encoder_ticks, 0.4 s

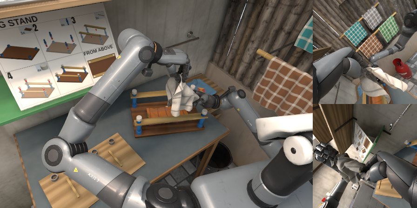R joints 19 33 -8 110 130 -62 33, 476 -33 1138, -61 76 24, 79 62 3, 0, tips 15 41 124, 24 51 125, 6 51 125, -13 48 121. L joints 67 64 -19 114 123 -73 -16, 462 41 1291, 4 -36 -93, -3 93 -36, 0, tips 16 -40 124, 24 -52 125, 6 -53 125, -13 -48 121. Torso joints 663. Base. Camera -51 303 1730, 66 -23 -71, -27 -96 7
2261,2425,1953,3294,3524,1338,2420,0,15,41,124,24,51,125,6,51,125,-13,48,121,2811,2771,1827,3350,3450,1220,1866,0,16,-40,124,24,-52,125,6,-53,125,-13,-48,121,663,0,0,2048

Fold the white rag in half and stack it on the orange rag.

2344,2484,1963,3278,3478,1273,2401,0,22,74,108,22,31,116,6,42,119,-12,48,120,2757,2838,1833,3391,3430,1255,1954,0,21,-73,108,22,-31,115,6,-41,119,-13,-48,121,662,0,0,2048
